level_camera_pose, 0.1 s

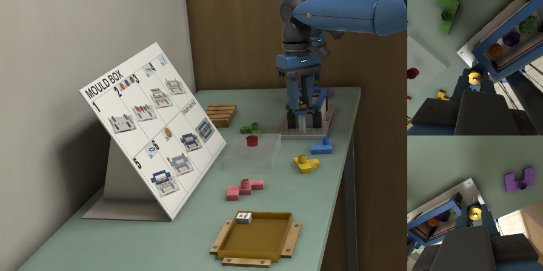R 247 477 1784, 0 100 0, 56 0 83, 27. L 188 476 1577, 0 100 0, 91 0 41, 27. Base. Camera 565, -3 32 95, 99 10 0
R562619696500600500556500583027 L547619644500600500591500541027 B500500500

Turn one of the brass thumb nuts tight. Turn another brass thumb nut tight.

R562619696500600500590500544000 L547619644500600500599500489000
